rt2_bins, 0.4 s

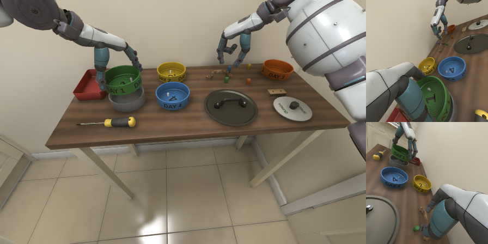R 859 1 104, 1 1 -100, 19 98 1, 22, tips 21 29 153, 22 87 155, 9 54 93. L 623 352 114, 0 0 -100, -94 34 0, 119, tips 21 16 150, 30 -134 152, 6 -131 154. Base. Camera 249 22 396, 62 18 -76, 28 -96 0

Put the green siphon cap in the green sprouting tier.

0 138 121 104 127 128 159 209 128 128 128 128 128 128 128 128 128 128 128 128 128 128 128 13 128 128 128 128 128 128 128 128 128 128 128 128
